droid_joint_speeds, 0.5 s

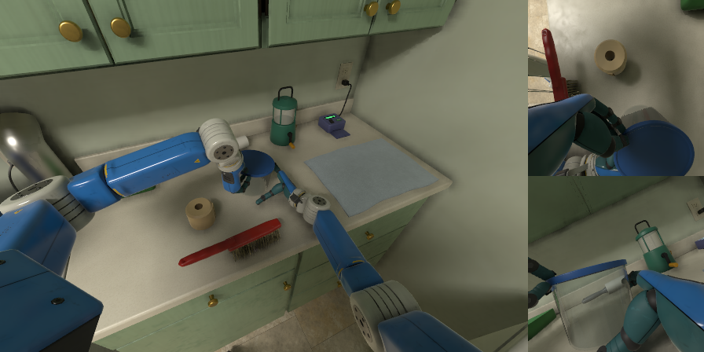R joints 37 -2 -15 45 111 -33 -36, 674 132 36, -1 97 -26, 96 7 26, 96, tips 16 -31 112, 21 124 112, 4 125 113. L joints 49 53 -46 110 -120 84 42, 607 159 128, 80 -24 -54, 53 -12 84, 4, tips 18 -36 124, 23 -55 125, 4 -55 124. Torso joints 704. Base. Camera 136 16 589, 71 13 -69, 18 -98 0

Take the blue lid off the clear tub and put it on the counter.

[0.00, 0.00, 0.01, -0.01, 0.00, -0.01, -0.01, 0.00, 0.000, 0.000, 0.000, 0.000, 0.000, 0.000, 0.000, 0.000, 0.000, -0.27, 0.06, 0.04, 0.17, -0.23, -0.35, 0.08, 1.00, -0.003, -0.002, 0.001, 0.000, 0.002, 0.001, 0.000, 0.000, 0.000, 0.000, 0.000, 0.000, 0.000]
